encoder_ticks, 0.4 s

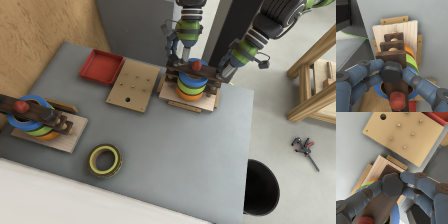R joints -28 -13 114 7 -62 144, 427 -66 1012, 20 -18 -96, -56 -83 4, 24, tips 0 -22 144, 12 20 146, -12 19 146. L joints -19 -23 122 -5 -59 -148, 370 94 1013, -1 -27 -96, 99 12 -4, 25, tips 0 22 145, 12 -20 146, -12 -20 146. Torso joints 832. Base. Camera 820 149 1521, -38 -20 -91, -58 82 6
1732,1898,3349,2129,1348,3692,24,0,-22,144,12,20,146,-12,19,146,1835,1788,3435,1988,1373,369,25,0,22,145,12,-20,146,-12,-20,146,832,0,0,2048

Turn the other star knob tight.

1698,1909,3340,2011,1361,3868,9,0,-6,139,12,9,143,-12,7,142,1881,1796,3427,2119,1385,176,10,0,10,141,12,-11,143,-12,-13,144,832,0,0,2048
